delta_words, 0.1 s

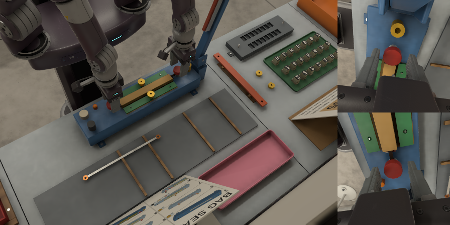R -147 870 554, 0 100 1, 56 1 -83, 48. L 76 870 706, -1 100 1, 56 2 -83, 48. Base. Camera 973, 4 86 51, 100 -5 0

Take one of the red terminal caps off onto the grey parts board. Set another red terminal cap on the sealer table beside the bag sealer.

R left 1 down 12 away 1 tipaway 0 close 40 L left 1 down 12 away 1 tipaway 0 close 40 B500500500
